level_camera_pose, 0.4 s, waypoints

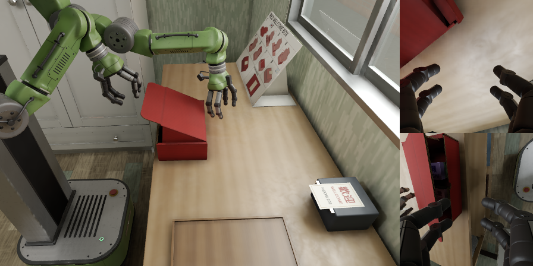R -237 476 755, 41 91 1, -91 41 -3, 46, tips 19 -31 146, 18 31 146, -18 31 147, -18 -31 147. L 88 581 827, 17 98 -13, 57 1 82, 80, tips 18 48 147, 18 -48 146, -18 -48 146, -18 48 146. Base. Camera 646, 0 65 76, 100 0 0
R441619439541591501409541497046t500500500i500500500m500500500r500500500 L522645457517598487557501582080t500500500i500500500m500500500r500500500 B500500500

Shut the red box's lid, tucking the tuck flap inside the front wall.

R444623438540591501409540497046m500501500r500501500 L519646456518597486557501582080
